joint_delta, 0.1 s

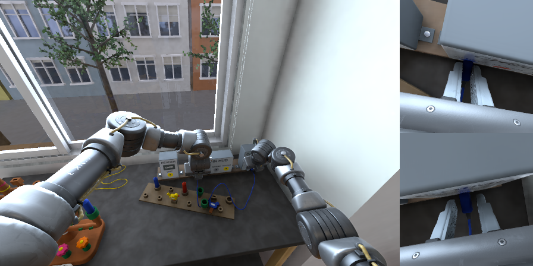R joints 54 -2 -23 48 -37 -71 -148, 754 -99 52, 43 5 -90, 39 -91 14, 30. L joints 87 12 -112 79 -67 -27 0, 650 163 50, 44 18 -88, 37 -93 0, 14. Torso joints 706. Base. Camera 136 21 659, 80 19 -57, 24 -97 0

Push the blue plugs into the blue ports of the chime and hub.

R499500501502498498501500 L499500501501498505501486 B500500500
